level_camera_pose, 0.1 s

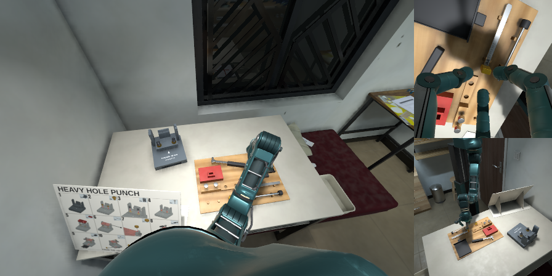R 215 634 358, 12 99 -10, -2 -10 -99, 33, tips 0 -25 152, 22 13 152, -21 12 152. Base. Head -26 50. Camera 775, 0 77 64, 100 0 0
R554658340512599490498490401033t500500500i500500500m500500500 B500500500 E500500

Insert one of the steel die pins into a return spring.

R540661337508599493509492401034i499500500m501500500
